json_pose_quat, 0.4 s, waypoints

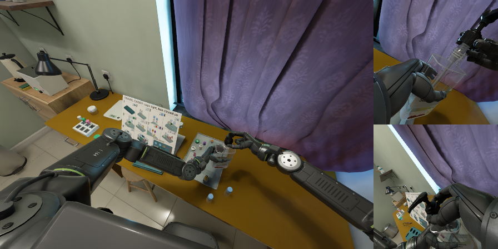R 474 -74 1073, -13 95 -30, 99 14 -1, 27, tips 13 18 104, 20 58 105, 5 58 105, -8 35 47, -17 32 45. L 470 -75 961, 21 -95 -24, -98 -20 -4, 43, tips 13 -14 105, 17 -71 107, 3 -70 106, -11 -69 102, -23 -70 92. Base. Head 14 49. Camera 130 18 1530, 64 16 -75, 25 -97 0
{"right": {"position": [0.474, -0.074, 1.073], "rotation": [0.450, -0.531, -0.605, -0.386], "gripper": 0.027, "thumb": [0.013, 0.018, 0.104], "index": [0.020, 0.058, 0.105], "middle": [0.005, 0.058, 0.105], "ring": [-0.008, 0.035, 0.047], "little": [-0.017, 0.032, 0.045]}, "left": {"position": [0.470, -0.075, 0.961], "rotation": [0.374, 0.604, -0.508, 0.488], "gripper": 0.043, "thumb": [0.013, -0.014, 0.105], "index": [0.017, -0.071, 0.107], "middle": [0.003, -0.070, 0.106], "ring": [-0.011, -0.069, 0.102], "little": [-0.023, -0.070, 0.092]}, "base": [0.000, 0.000, 0.000], "head": [0.251, 0.849]}

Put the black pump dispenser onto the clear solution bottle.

{"right": {"position": [0.474, -0.074, 1.063], "gripper": 0.012, "thumb": [0.014, 0.034, 0.100], "index": [0.019, 0.049, 0.103], "middle": [0.005, 0.051, 0.103], "little": [-0.017, 0.033, 0.045]}, "left": {"position": [0.470, -0.075, 0.962], "rotation": [0.373, 0.604, -0.508, 0.488], "gripper": 0.029, "thumb": [0.015, -0.047, 0.094], "index": [0.017, -0.063, 0.107], "middle": [0.004, -0.053, 0.103], "ring": [-0.011, -0.065, 0.101]}, "base": [0.000, 0.000, 0.001], "head": [0.248, 0.848]}
